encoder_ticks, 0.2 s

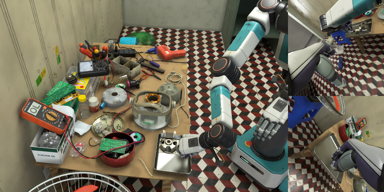R joints 69 -2 -66 46 11 -98 75, 659 -72 55, -24 -29 -93, 77 -64 0, 3, tips 15 37 122, 24 56 121, 6 54 122, -8 29 64, -18 31 56. L joints 15 -1 -21 144 -13 -113 12, 412 93 188, -2 0 -100, -100 0 2, 93, tips 15 10 122, 21 -103 119, 4 -105 123, -13 -106 119, -28 -102 98. Torso joints 225. Camera 1244 385 976, -48 -60 -64, -78 62 0
2829,2028,1292,2575,2171,931,2906,3,15,37,122,24,56,121,6,54,122,-8,29,64,-18,31,56,2221,2037,1810,3686,1904,758,2189,93,15,10,122,21,-103,119,4,-105,123,-13,-106,119,-28,-102,98,225

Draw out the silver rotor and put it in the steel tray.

2834,2052,1304,2637,2174,890,2903,3,15,38,122,24,55,121,6,55,122,-8,29,63,-17,31,57,2220,2037,1809,3686,1903,758,2190,93,15,10,122,21,-103,119,4,-105,123,-13,-106,119,-28,-102,98,226
